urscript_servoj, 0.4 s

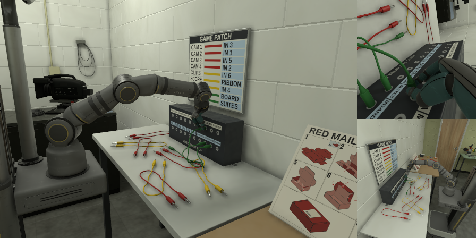R joints 26 51 24 53 19 65 -124, 646 -41 150, 49 -9 -87, -8 99 -14, 0, tips 16 36 101, 13 56 105, 6 38 53. Torso joints 534. Base. Camera -18 -925 459, 50 83 -24, 86 -51 1
servoj([0.4481, 0.8827, 0.4266, 0.9222, 0.3317, 1.1384, -2.1688])
rq_move(255)
set_thumb([0.016, 0.036, 0.101])
set_index([0.013, 0.056, 0.105])
set_middle([0.006, 0.038, 0.053])
set_torso([0.534])
set_base([0.000, 0.000, 0.0000])

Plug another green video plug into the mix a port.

servoj([0.4478, 0.8712, 0.4303, 0.9453, 0.3367, 1.1219, -2.1657])
rq_move(253)
set_thumb([0.017, 0.035, 0.101])
set_index([0.013, 0.059, 0.106])
set_middle([0.005, 0.038, 0.053])
